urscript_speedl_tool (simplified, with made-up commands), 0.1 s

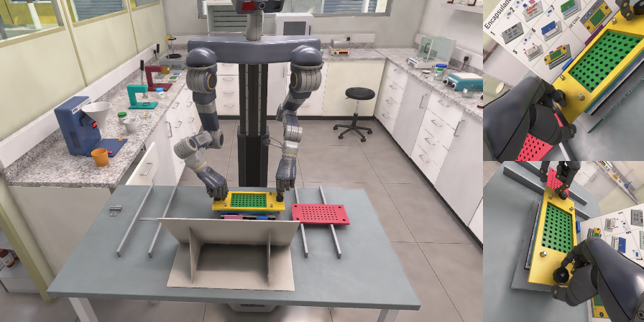R -110 751 953, 0 100 0, 92 0 -39, 23, tips 15 21 124, 15 73 126, 7 44 74, -10 40 66, -22 39 59. L 149 750 983, 0 100 -1, 31 1 95, 21, tips 15 -20 124, 16 -69 125, 6 -44 75, -10 -40 66, -21 -39 59. Base. Camera 854, -1 52 85, 100 2 0

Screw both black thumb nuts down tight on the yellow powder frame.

right: speedl(in_tool([0.000, -0.003, -0.002, 0.02, -0.02, -1.67]), a=5)
right: rq_move(195)
right: set_thumb([0.000, 0.000, 0.000])
right: set_index([0.000, 0.000, 0.000])
right: set_middle([0.000, 0.000, 0.000])
right: set_ring([0.000, 0.000, 0.000])
right: set_little([0.000, 0.000, 0.000])
left: speedl(in_tool([-0.029, -0.001, 0.000, 0.00, 0.00, 0.00]), a=5)
left: rq_move(191)
left: set_thumb([0.000, 0.000, 0.000])
left: set_index([0.001, -0.019, 0.007])
left: set_middle([0.000, 0.000, 0.000])
left: set_ring([0.000, 0.000, 0.000])
left: set_little([0.000, 0.000, 0.000])
set_base([0.000, 0.000, 0.00])
